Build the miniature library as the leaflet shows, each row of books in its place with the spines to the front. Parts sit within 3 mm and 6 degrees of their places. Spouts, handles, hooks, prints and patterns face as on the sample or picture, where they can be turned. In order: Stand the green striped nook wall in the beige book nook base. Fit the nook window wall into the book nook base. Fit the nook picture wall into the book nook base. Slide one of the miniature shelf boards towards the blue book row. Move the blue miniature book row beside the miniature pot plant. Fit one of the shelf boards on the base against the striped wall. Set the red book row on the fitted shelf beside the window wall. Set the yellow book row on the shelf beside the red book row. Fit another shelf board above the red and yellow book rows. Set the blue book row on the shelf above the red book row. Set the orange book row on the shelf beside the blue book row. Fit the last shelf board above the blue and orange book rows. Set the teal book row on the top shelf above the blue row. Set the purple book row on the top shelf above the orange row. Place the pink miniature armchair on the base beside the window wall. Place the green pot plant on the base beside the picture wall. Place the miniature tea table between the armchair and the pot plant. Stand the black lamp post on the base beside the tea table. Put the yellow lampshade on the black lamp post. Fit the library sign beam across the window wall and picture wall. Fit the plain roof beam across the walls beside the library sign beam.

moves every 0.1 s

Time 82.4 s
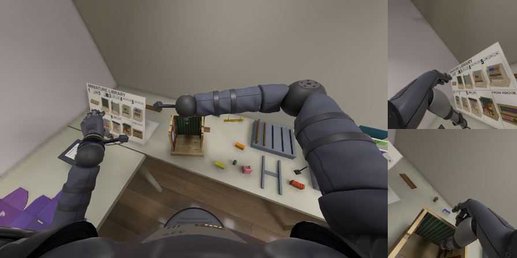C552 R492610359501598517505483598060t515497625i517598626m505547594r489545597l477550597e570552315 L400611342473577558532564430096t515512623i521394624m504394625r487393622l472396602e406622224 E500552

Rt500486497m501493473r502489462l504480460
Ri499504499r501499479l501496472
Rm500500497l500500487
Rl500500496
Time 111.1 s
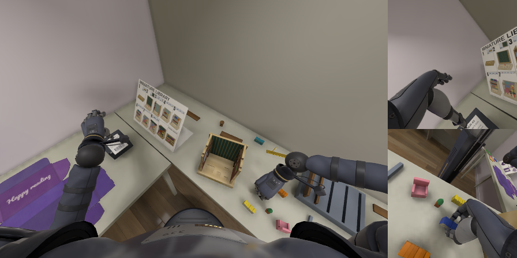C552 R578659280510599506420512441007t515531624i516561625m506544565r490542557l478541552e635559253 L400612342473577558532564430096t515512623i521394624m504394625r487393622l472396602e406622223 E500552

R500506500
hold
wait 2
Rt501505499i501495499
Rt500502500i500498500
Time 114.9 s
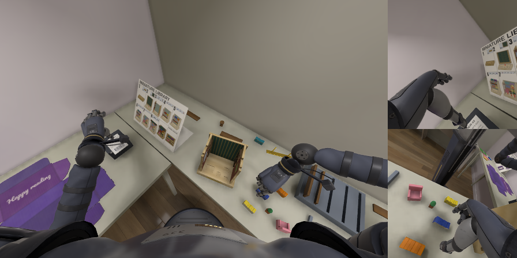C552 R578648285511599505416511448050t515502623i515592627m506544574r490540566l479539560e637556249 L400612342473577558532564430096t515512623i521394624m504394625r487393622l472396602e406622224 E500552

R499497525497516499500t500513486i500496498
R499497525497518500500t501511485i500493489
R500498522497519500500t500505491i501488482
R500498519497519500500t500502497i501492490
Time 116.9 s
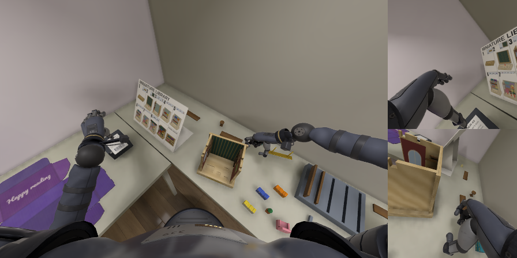C552 R574643327485597480434505575030t516516607i516578608m506543574r490541566l478539560e634557260 L400612342473577558532564430096t515512623i521394624m504394625r487393622l472396602e406622224 E500552

R491499515499519503500e498496507
R491500515499520503500
R491502516499520503500
R492504515499519503500
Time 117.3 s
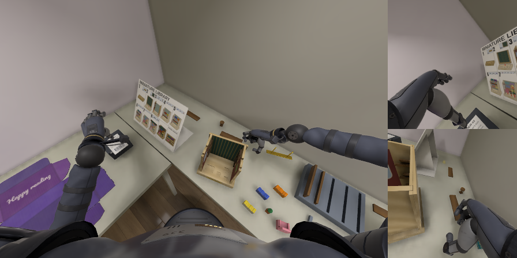C552 R570643334475596484458504591030t516516607i516578608m506543574r490541566l478539560e633556263 L400612342473577558532564430096t515512623i521394624m504394625r487393622l472396602e406622224 E500552

R493505516500519503500
R495506516500520503500
R495507516500520503500
R496507516500520503500
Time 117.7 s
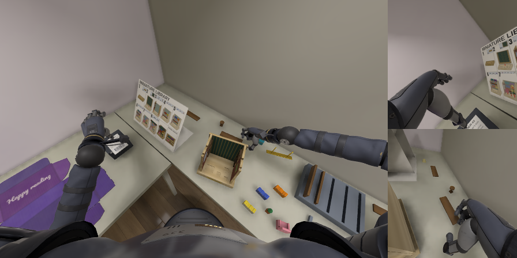C552 R567646341468594492485503599030t516516607i516578608m506543574r490541566l478539560e631559267 L400612342473577558532564430096t515512623i521394624m504394625r487393622l472396602e406622223 E500552

R496507516501520504500
R496508516501520503500
R497508515501520503500
R496508516502519503500
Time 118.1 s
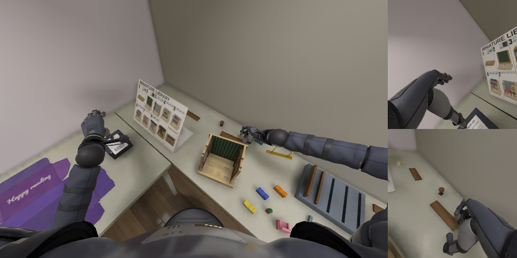C552 R565649348462593503514502599030t516516607i516578608m506543574r490541566l478539560e629567268 L400612342473577558532564430096t515512623i521394624m504394625r487393622l472396602e406622223 E500552

R497509516502519503500
R496509515502520503500
R496509514502519503500
R497508513502517502500e489515509
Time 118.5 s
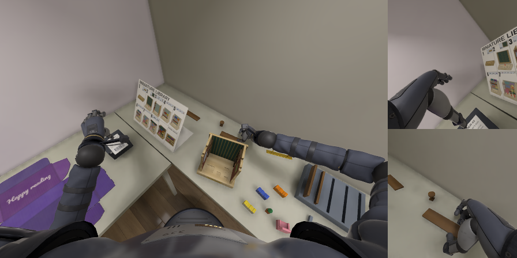C552 R564653355461591516541501591030t516516607i516578608m506543574r490541566l478539560e624577271 L400612342473577558532564430096t515512623i521394624m504394625r487393622l472396602e406622223 E500552

R498506511502514501500
R498504507501509501500
R498503503500504501500
R500501502500502500500
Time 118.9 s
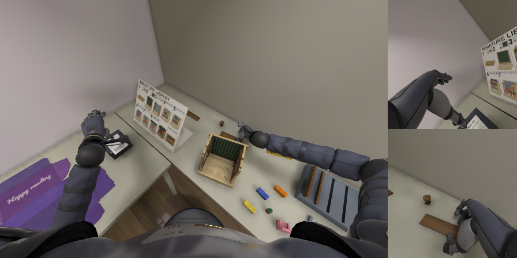C552 R563655358462590522551500586030t516516607i516578608m506543574r490541566l478539560e621580273 L400612342473577558532564430096t515512623i521394624m504394625r487393622l472396602e406622223 E500552

hold
hold
R500507499
R500514499
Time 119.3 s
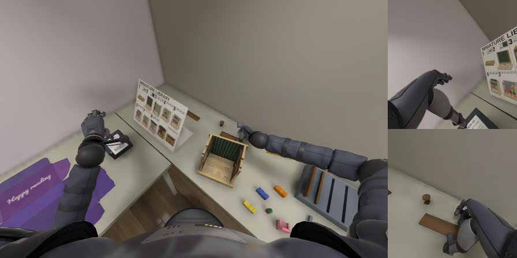C552 R563657358462590522551500586030t516516607i516578608m506543574r490541566l478539560e621581273 L400612342473577558532564430096t515512623i521394624m504394625r487393622l472396602e406622223 E500552

R500519499
R500520500501500500500
R500519500
R500514500
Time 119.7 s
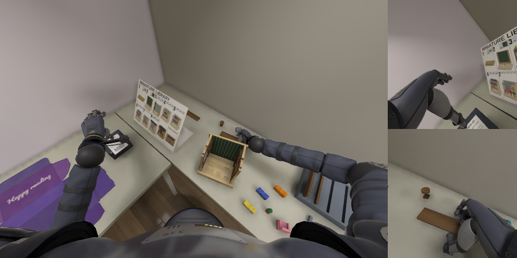C552 R563665358462590523551500586030t516516607i516578608m506543574r490541566l478539560e618586273 L400612342473577558532564430096t515512623i521394624m504394625r487393622l472396602e406622223 E500552

R500508499
hold
hold
Rt500503500i500496500
Rt501505500i501495500
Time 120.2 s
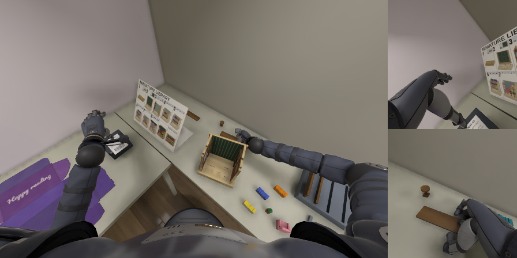C552 R563666358462590523551500586028t516517607i516577608m506543574r490541566l478539560e618587273 L400612342473577558532564430096t515512623i521394624m504394625r487393622l472396602e406622223 E500552

Ri501495500
Rt500504500i500495500
Ri501495500
Ri501495500
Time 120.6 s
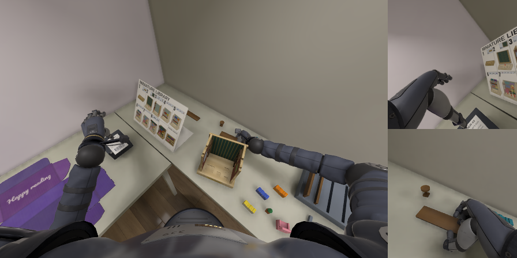C552 R563666357462590523551500586021t517521607i517571608m506543574r490541566l478539560e618587273 L400612342473577558532564430096t515512623i521394624m504394625r487393622l472396602e406622223 E500552

Rt499499499i500499499m500500499l500500499
Rt499502499i500497498m500500497r500500498l501500498
Rt500502499r500500497l501500497
Rt500504499i500496499m500500497
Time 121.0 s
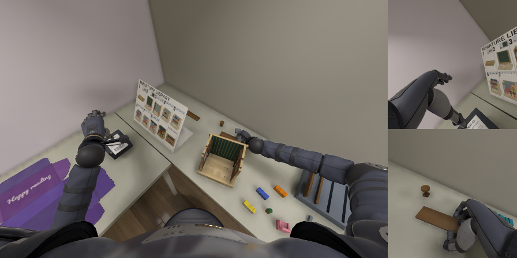C552 R563666357462590523551500586020t517521606i517570607m506544572r490541564l479539558e618587273 L400612342473577558532564430096t515512623i521394624m504394625r487393622l472396602e406622223 E500552

Rt501504499i501495499m500500497r500500497l500500497
Rt500502499i500496499m500500497r500500497
Rm500500497l500501498
R500499501r499501498
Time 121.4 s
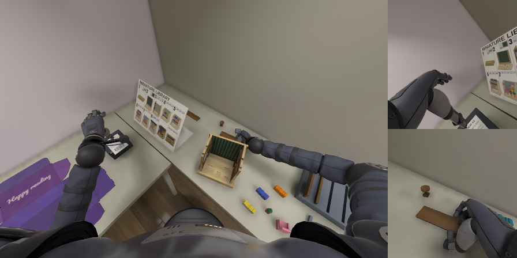C552 R563666357462590523551500586020t517522607i517570607m506544568r490540561l479539555e618587273 L400612342473577558532564430096t515512623i521394624m504394625r487393622l472396602e406622223 E500552

R500494501l500501499
R500488501
R500487500e504491502
R500490500
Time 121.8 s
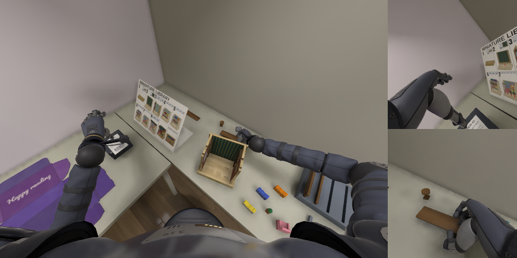C552 R563663358462590523551500586020t517522607i517570608m506544567r490541560l478540554e619585273 L400612342473577558532564430096t515512623i521394624m504394625r487393622l472396602e406622223 E500552

hold
hold
hold
R505494496500499500500
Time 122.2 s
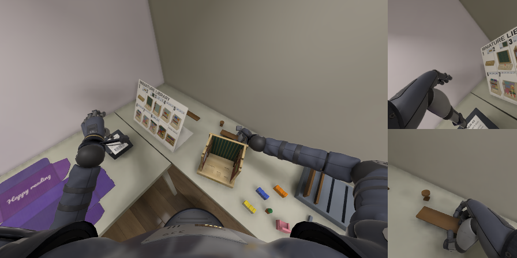C552 R563662358462590523551500586020t517522607i517570608m506544567r490541560l478540554e619584274 L400612342473577558532564430096t515512623i521394624m504394625r487393622l472396602e406622223 E500552

R511486491500497500500
R519478485500496500500
R524473480500494500500
R527469477500494500500
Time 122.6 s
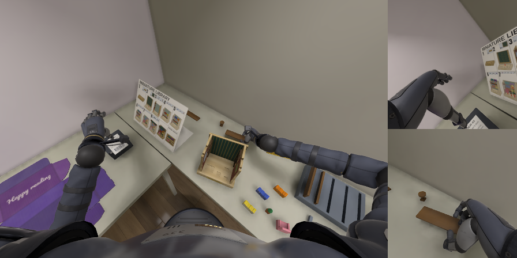C552 R570653352461590521546500589020t517522607i517570608m506544567r490541560l478540554e627576266 L400612342473577558532564430096t515512623i521394624m504394625r487393622l472396602e406622223 E500552

R527468478500494501500t500502499
R523473481500494501500t500503499i501495499m500501499r500501499l500500499
R518480486500495500500t500504499m500501498r500501498
R511487491500497500500t500503499m500500497r500501498l500501498
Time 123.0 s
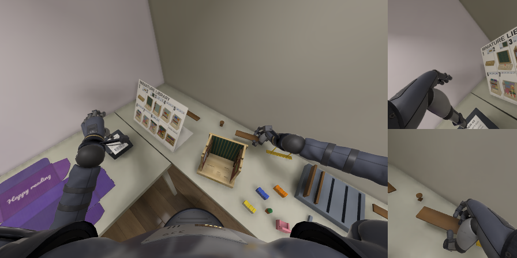C552 R580642344459590518539499592020t517522607i517570608m506544566r490542559l478541554e634564255 L400612342473577558532564430096t515512623i521394624m504394625r487393622l472396602e406622224 E500552

R506493495t499502499i500496499m500500499l501500499
R502497498l501500500
Rt500502499m500500501r500500501
Rm500500501l500500501
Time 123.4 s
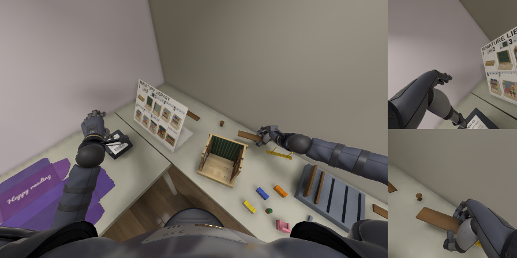C552 R582639342459590517538499593020t517522607i517570608m506544565r490542558l479541553e635562252 L400612342473577558532564430096t515512623i521394624m504394625r487393622l472396602e406622223 E500552

hold
B499500499
B493500492
B480500481
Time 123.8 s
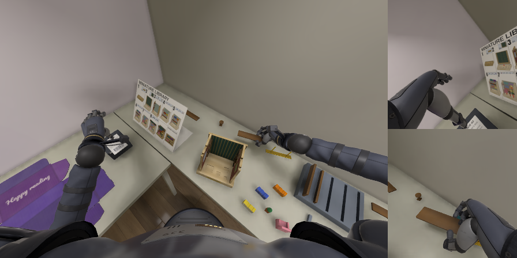C552 R582640342459590517538500593020t517522607i517570608m506544566r490542559l478541554e635562252 L400612341473577558532564430096t515512623i521394624m504394625r487393622l472396602e406622222 E500552

B466501470
R502498494 L502496495 B454501465
B445501458
B441501452
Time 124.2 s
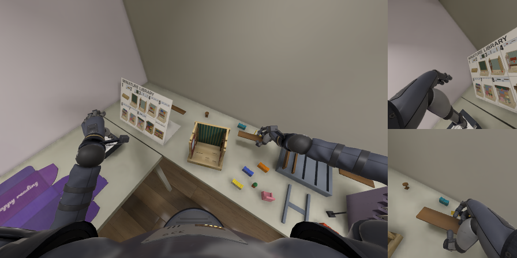C552 R582640342459590517538500593020t517522607i517570608m506544566r490542559l478541554e635562252 L400612342473577558532564430096t515512623i521394624m504394625r487393622l472396602e406622224 E500552

R499499500 L499501500 B441501448
L500501501 B445501449
B451500455
B462500465
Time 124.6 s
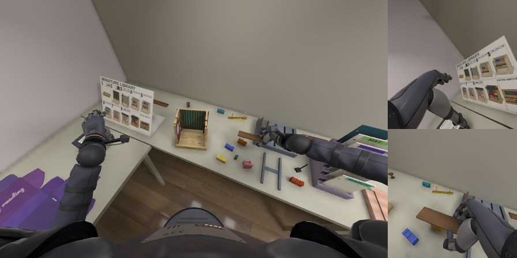C552 R582640342459589518538499592020t517522607i517570608m506544566r490542559l478541554e635562253 L400612342473576558532564431096t515512623i521394624m504394625r487393622l472396602e406622225 E500552

B475499476
L498502503 B489499489
R498502505 L498503503
hold
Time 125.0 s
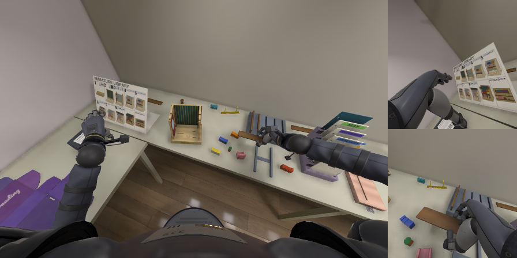C552 R582639342459589518538499592020t517522607i517570608m506544566r490542559l478541554e635562254 L400612342473576558532564431096t515512623i521394624m504394625r487393622l472396602e406622225 E500552

hold
hold
L500498498
hold
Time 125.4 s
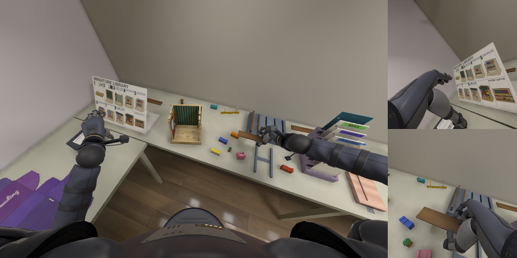C552 R582640342459590517538499593020t517522607i517570608m506544566r490542559l478541554e635562253 L400612342473577558532564431096t515512623i521394624m504394625r487393622l472396602e406622224 E500552

hold
hold
hold
B500500500
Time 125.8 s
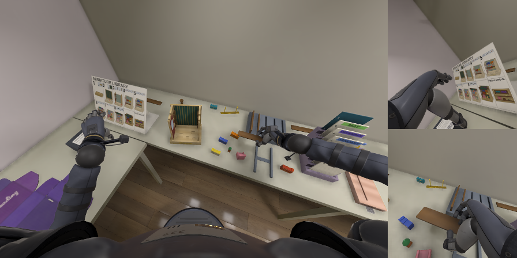C552 R582640342459590517538500593020t517522607i517570608m506544566r490542559l478541554e635562252 L400612342473577558532564430096t515512623i521394624m504394625r487393622l472396602e406622223 E500552

Re500504497
Re500507495
Re499511494
Re499512493
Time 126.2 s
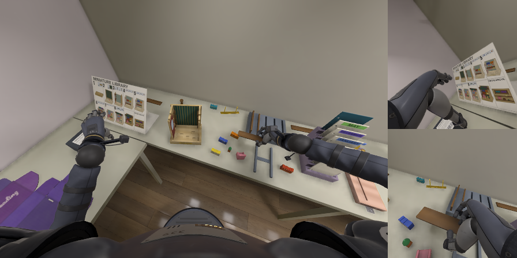C552 R582640342459590517538500593020t517522607i517570608m506544566r490542559l478541554e635565251 L400612342473577558532564430096t515512623i521394624m504394625r487393622l472396602e406622223 E500552

Re499511493
Re498513493
Re498513492
Re497515492
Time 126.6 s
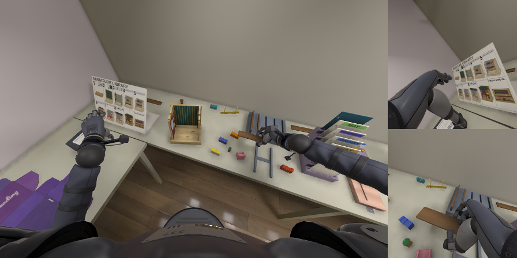C552 R582640342459590517538500593020t517522607i517570608m506544566r490542559l478541554e634570247 L400612342473577558532564430096t515512623i521394624m504394625r487393622l472396602e406622223 E500552

Re497515492
Re496517491
Re494520491
Re493522489
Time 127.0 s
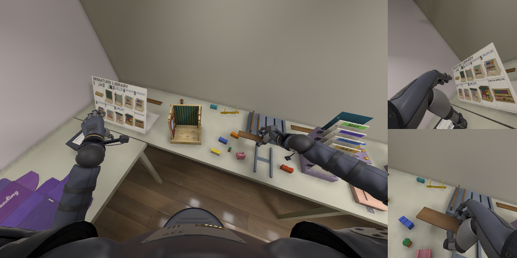C552 R582640342459590517538500593020t517522607i517570608m506544566r490542559l478541554e633578244 L400612342473577558532564430096t515512623i521394624m504394625r487393622l472396602e406622223 E500552

Re491524489
Re488527488
Re485530488
Re482533488
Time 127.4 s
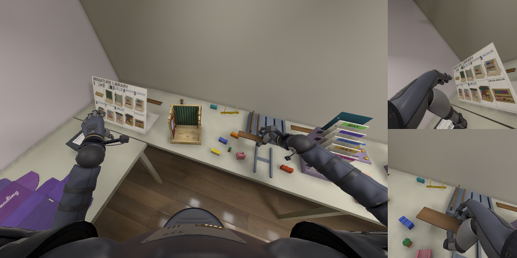C552 R582640342459590517538500593020t517522607i517570608m506544566r490542559l478541554e628589239 L400612342473577558532564430096t515512623i521394624m504394625r487393622l472396602e406622223 E500552

Re479535489
Re475535490
Re471535492
Re468535494
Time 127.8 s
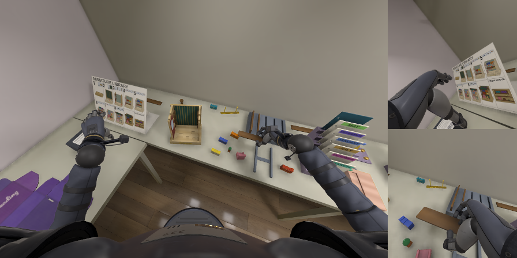C552 R582640342459590517538500593020t517522607i517570608m506544566r490542559l478541554e617604234 L400612342473577558532564430096t515512623i521394624m504394625r487393622l472396602e406622223 E500552

Re464535497
Re462533499
Re471522501
hold
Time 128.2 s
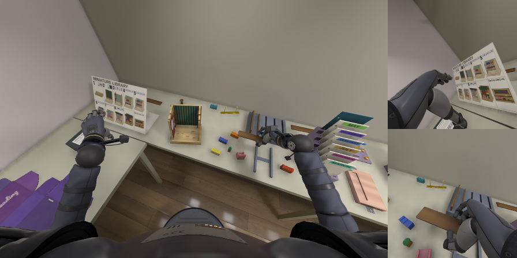C552 R582640342459589517538500593020t517522607i517570608m506544566r490542559l478541554e603617233 L400612342473577558532564430096t515512623i521394624m504394625r487393622l472396602e406622223 E500552

hold
hold
hold
R505504496500499500500
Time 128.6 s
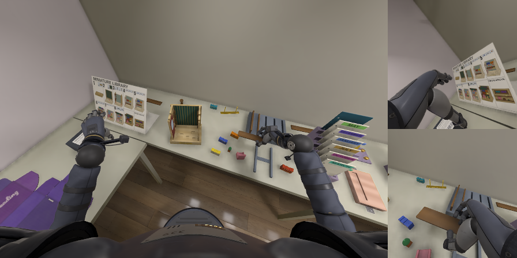C552 R582640342459590517538500593020t517522607i517570608m506544566r490542559l478541554e602617234 L400612342473577558532564430096t515512623i521394624m504394625r487393622l472396602e406622223 E500552

R511510491501497500500
R519518485501496501500
R525523481501495501500
R529526479501494502500
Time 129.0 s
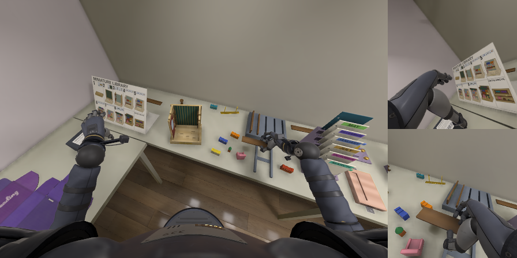C552 R589647336457589516533499595020t517522607i517570608m506544566r490542559l478541554e606614226 L400612342473577558532564430096t515512623i521394624m504394625r487393622l472396602e406622223 E500552

R529526478501493502500t499502499i501495498m500500501
R524522482501494501500
R518517487501496500500t499503499m500500499
R511511492501498500500i501494498r500500499l501500499
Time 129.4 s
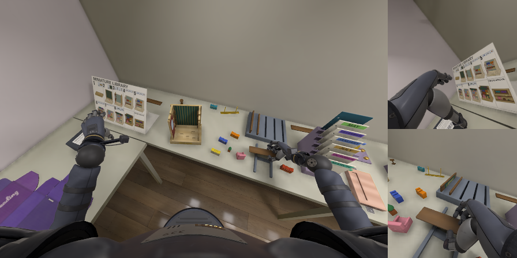C552 R599656329455588513524498597020t517522607i517570608m506544567r490542559l478541554e611609219 L400612342473577558532564430096t515512623i521394624m504394625r487393622l472396602e406622223 E500552

R506506495t500502499i501496498
R502502498500499500500
Rm500500501r500500501l500500501
hold
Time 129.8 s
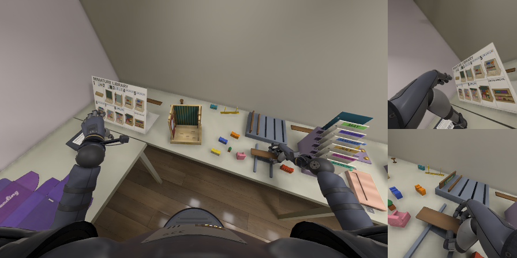C552 R601658327454588513523497597020t517522607i517570608m506544566r490542559l479541553e611608218 L400612342473577558532564430096t515512623i521394624m504394625r487393622l472396602e406622223 E500552

hold
R499501500498501500500
R499504499497501500500
R500508499
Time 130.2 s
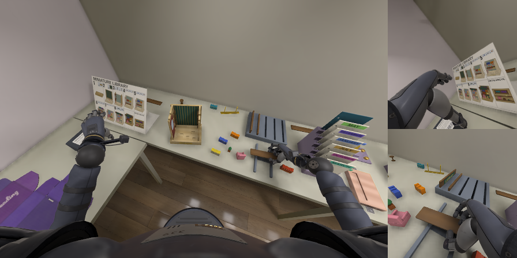C552 R601659327454588511524500597020t517522607i517570608m506544566r490542559l478541554e611608219 L400612342473577558532564430096t515512623i521394624m504394625r487393622l472396602e406622223 E500552

R500511500499500500500
R499511500
R500508500
R500505500
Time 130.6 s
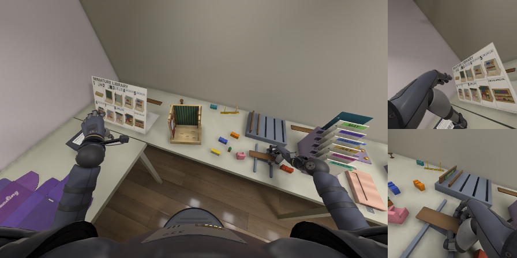C552 R601663327454588511524501597020t517522607i517570608m506544566r490542559l478541554e610609220 L400612342473577558532564430096t515512623i521394624m504394625r487393622l472396602e406622223 E500552

R500501500
hold
Rt500503499i500495499r500500499
Ri500496499l500500499
Rt500501500i500499500l500500499
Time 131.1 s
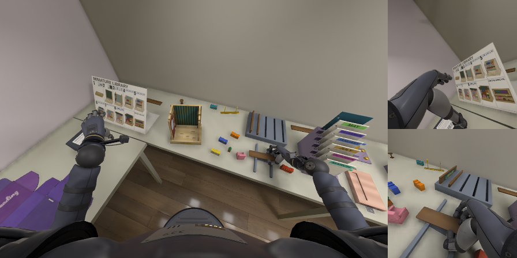C552 R601663327454588511524500597020t517522607i517570608m506544566r490542559l478541554e610609220 L400612342473577558532564430096t515512623i521394624m504394625r487393622l472396602e406622223 E500552

Rt500499500i500501500r500500501l500500501
Rt500498500i500502500r500500501l500500501
Rt499496500i500504500
Rt499495500i500505500
Rt499493502i499508502m500499504r500500502l501499502
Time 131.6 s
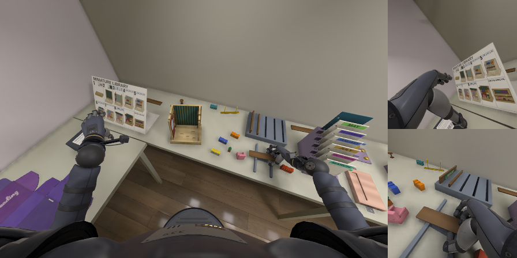C552 R601663327454588511524500597028t516517607i517575608m506544567r490542560l478541554e610609220 L400612342473577558532564430096t515512623i521394624m504394625r487393622l472396602e406622223 E500552

Rt499495502m500499505r500500504l501498503
Ri499504502m500500506r500499503l501499504
Ri499501501m500500504r500500503l501499502
R500499500r500499503l500500502
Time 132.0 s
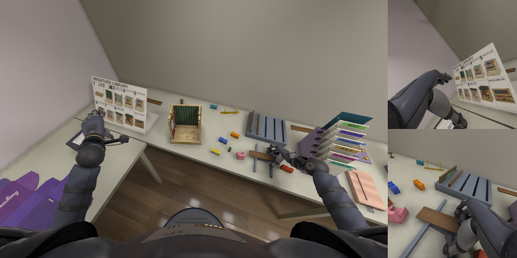C552 R601663327454588511524501597034t516513609i515580610m506543573r490541564l479539558e610609220 L400612342473577558532564430096t515512623i521394624m504394625r487393622l472396602e406622223 E500552

R500491500r500499504
R500483500m500500501r500499502
R500478500l500500501
R499477500
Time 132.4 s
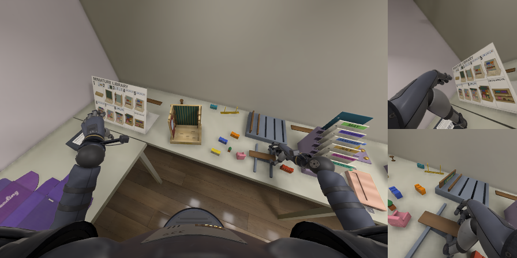C552 R601656327454588511524500597034t516513609i515580611m506543574r490540567l478539559e612608219 L400612342473577558532564430096t515512623i521394624m504394625r487393622l472396602e406622223 E500552

R500482500
R500489500
hold
hold
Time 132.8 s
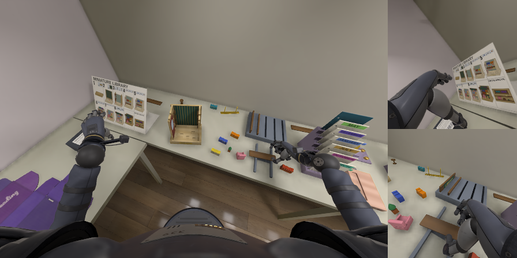C552 R601652327454588511524501597034t516513609i515580611m506543574r490540567l478539560e614606218 L400612342473577558532564430096t515512623i521394624m504394625r487393622l472396602e406622223 E500552

R500500500
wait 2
Rt500499504i499503505
Rt502493510i499511511
Rt500484514i500519513
Rt499479510i501517508
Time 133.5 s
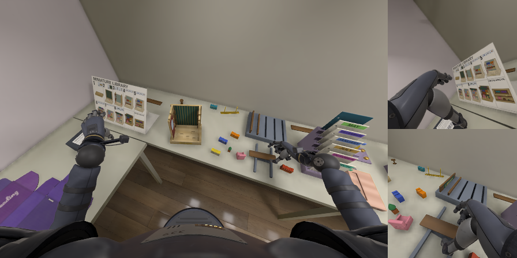C552 R601652327454588511524501597055t516501622i514598624m506543574r490540567l478539560e614606218 L400612342473577558532564430096t515512623i521394624m504394625r487393622l472396602e406622223 E500552

Rt501483503i501512501
Rt500492500
Rt499496499
hold
Rt499501500i500499501
